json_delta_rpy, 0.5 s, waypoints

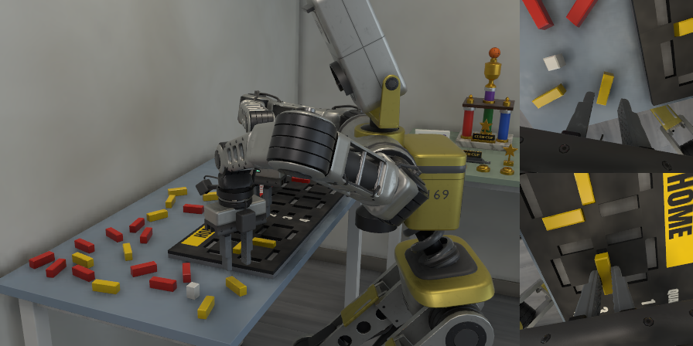R 286 -90 67, 0 0 -100, 92 -39 0, 15. L 333 164 65, 0 0 -100, -81 -59 0, 33. Base. Camera 277 1219 592, 1 -95 -31, -100 -1 0

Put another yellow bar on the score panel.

{"right": {"position": {"x": -1.8, "y": -0.4, "z": -12.5}, "rotation": {"roll": 0.0, "pitch": -0.3, "yaw": -0.5}, "grip": 0.00}, "left": {"position": {"x": 1.3, "y": 0.8, "z": -12.8}, "rotation": {"roll": 0.1, "pitch": 0.0, "yaw": -1.2}}, "base": {"forward": 0.1, "left": 0.0, "turn_left": 0.0}}
